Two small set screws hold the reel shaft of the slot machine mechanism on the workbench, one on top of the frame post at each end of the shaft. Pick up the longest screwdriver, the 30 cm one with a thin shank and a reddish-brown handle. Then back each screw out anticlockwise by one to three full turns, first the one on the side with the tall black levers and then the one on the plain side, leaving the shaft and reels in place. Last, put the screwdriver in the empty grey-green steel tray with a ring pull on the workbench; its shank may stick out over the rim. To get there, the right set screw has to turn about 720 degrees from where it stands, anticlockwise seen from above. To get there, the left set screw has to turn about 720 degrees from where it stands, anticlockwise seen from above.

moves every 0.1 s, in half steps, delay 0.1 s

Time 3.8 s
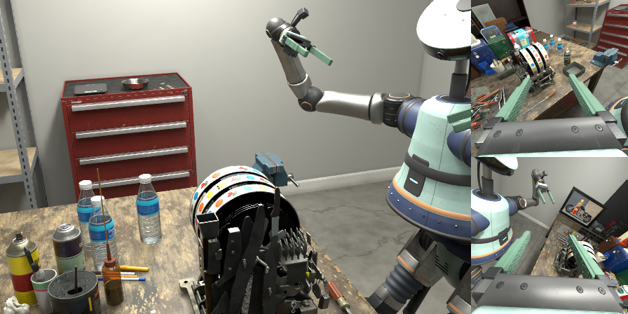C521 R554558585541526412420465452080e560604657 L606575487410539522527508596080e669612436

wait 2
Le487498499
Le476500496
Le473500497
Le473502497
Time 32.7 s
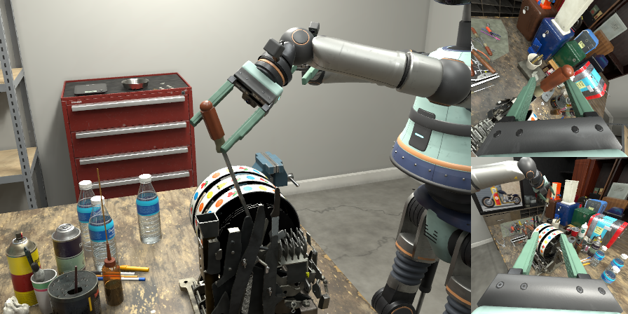C521 R531564544457521412410500544044e564582662 L487565440436553445425441530056e595551473

L523498502497450511500
L523490502492456512500
L523490499476472502500
L514490500460488493500
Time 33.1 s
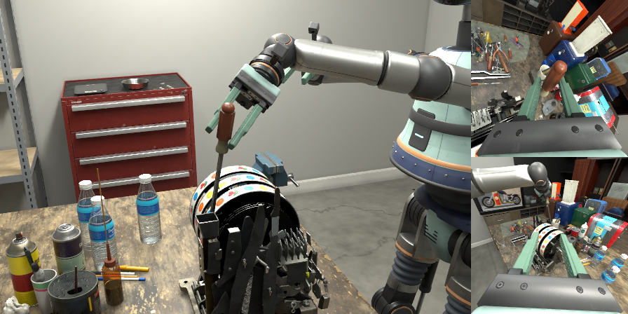C521 R531564544457521412410500544044e564582662 L493565441455547424422437508034e590552484

L511492497447498477500
L513490498439500462500
L516490501439496454500
L520490502441492452500
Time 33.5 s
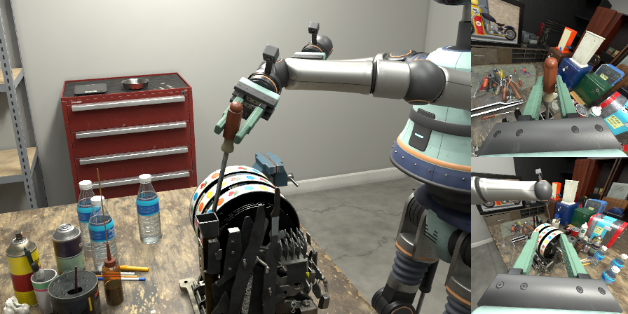C521 R531564544457521412410500544044e564582662 L496563441464522409411464527024e588554487

L527492503453488450500
L533492503469482454500
L537492505482478475500
L534496508491478497500
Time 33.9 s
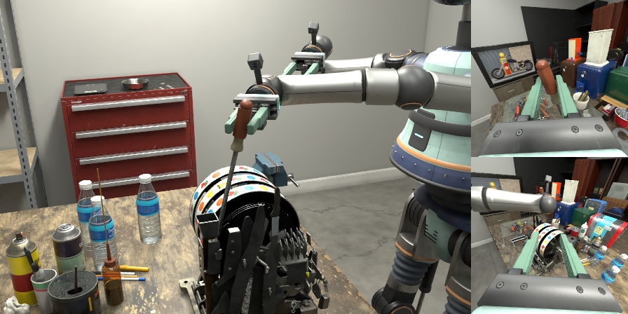C521 R531565544457521412410500544044e564582662 L501561442478503403403502522028e586558493

L521498504494486503500
L511498500497494500500
hold
hold
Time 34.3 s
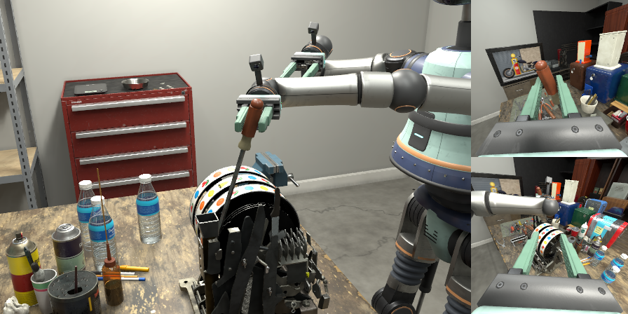C521 R531565544457521412410500544044e564582662 L505561443486501401401500514028e584561497

L501498499500500506500
L501498499502500518500
L500500497504500525500
L500502500504500525500
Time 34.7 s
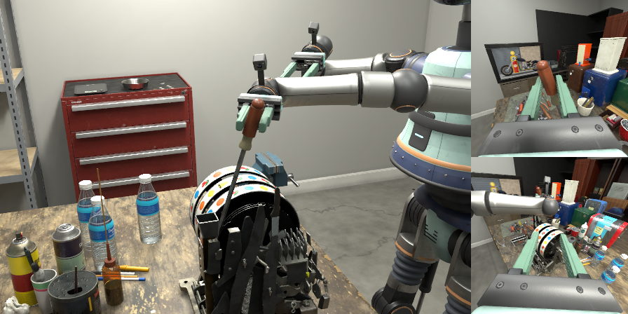C521 R531565544457521412410500544044e564582662 L505561443486501401401490514026e585560497

L499502501505500524500
L500498500503500520500
L500492500
L503484500
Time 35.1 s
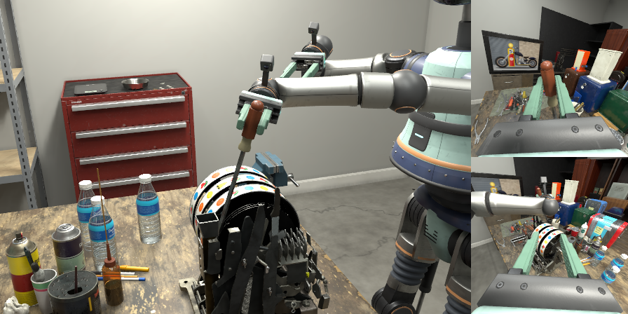C521 R531565544457521412410500544044e564582662 L505561443486501401404474513023e584561497

L503476500
L504474498
L504482498
L501494499
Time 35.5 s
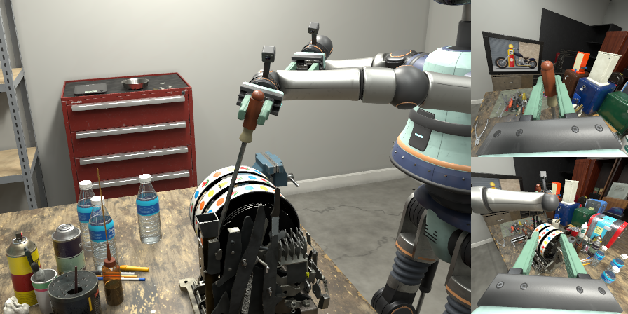C521 R531565544457521412410500544044e564582662 L506556442486501401404474513022e585559497

hold
hold
L504480501
L506460503
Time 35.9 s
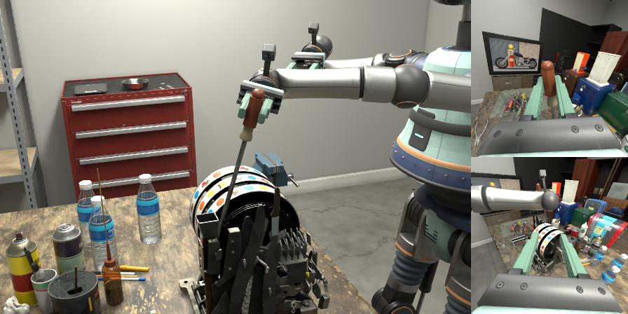C521 R531565544457521412410500544044e564582662 L506556442486501401404474513022e585558496

L509440503
L506430503499502499500
L493436502496510493500
L480450501491520486500
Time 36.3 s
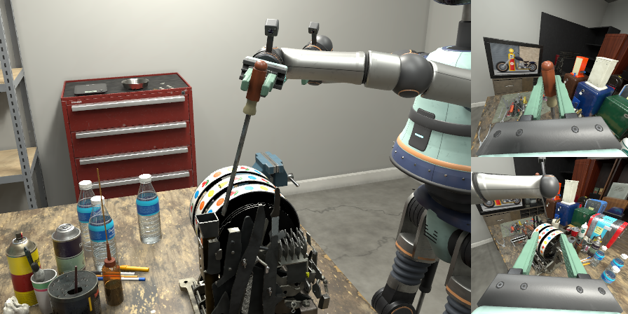C521 R531565544457521412410500544044e564582662 L507543443485501401404475515022e586553497

L472468501488526481500
L465484502487530476500
L462502505491534475500
L460514504495534473500
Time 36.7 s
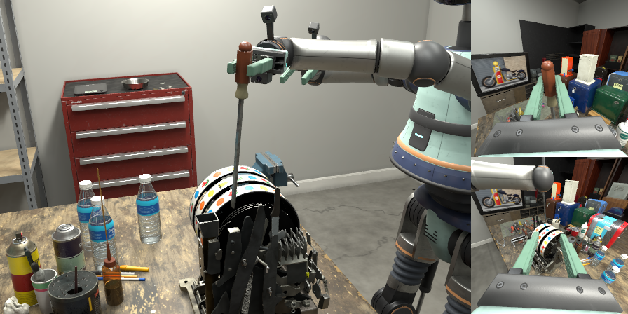C521 R531565544457521412410500544044e564582662 L500537443465496407407492535022e590545489

L460530501501534473500e523484461
L459544500503534473500
L460554495508532474500
L460562493511530474500
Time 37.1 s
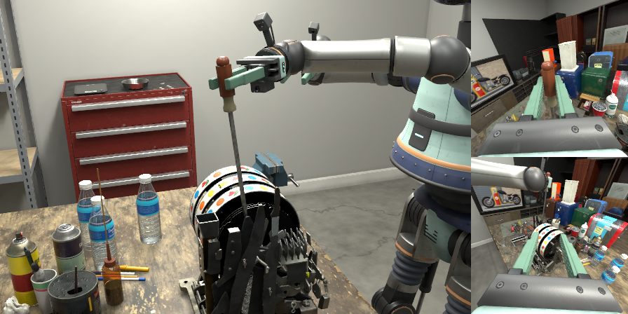C521 R531565545457521412410500544044e564582662 L491544443443506418419509558022e595542480

L461566488512526476500
L464566485512520478500
L474550487508512486500
L484532493504508490500
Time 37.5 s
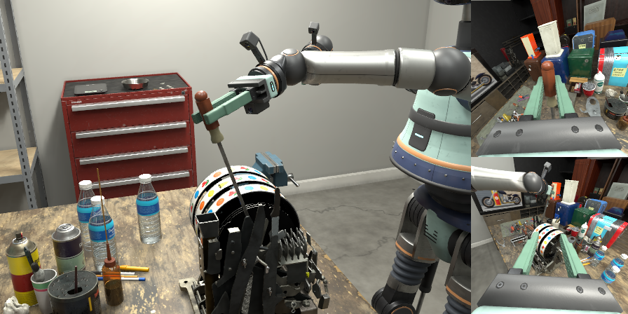C521 R531565544457521412410500544044e564582662 L483558440432523431432516572022e595547476

L493512499
hold
hold
hold
L503496494500496500500
